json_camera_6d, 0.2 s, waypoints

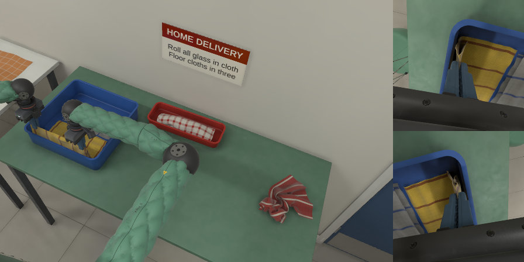R -491 65 1381, -11 68 72, -40 64 -66, 2. L -715 -24 1430, -11 68 73, 40 -64 66, 2. Camera 2140, 8 -62 -78
{"right": {"position": [-0.491, 0.065, 1.381], "rotation": [0.911, 0.359, -0.202, -0.397, 0.637, -0.660], "gripper": 0.002}, "left": {"position": [-0.715, -0.024, 1.430], "rotation": [-0.911, -0.359, 0.202, 0.398, -0.640, 0.657], "gripper": 0.002}}

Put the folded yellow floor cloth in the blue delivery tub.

{"right": {"position": [-0.488, 0.058, 1.382], "rotation": [0.911, 0.359, -0.202, -0.397, 0.638, -0.660], "gripper": 0.003}, "left": {"position": [-0.712, -0.031, 1.432], "rotation": [-0.911, -0.359, 0.202, 0.398, -0.640, 0.658], "gripper": 0.003}}
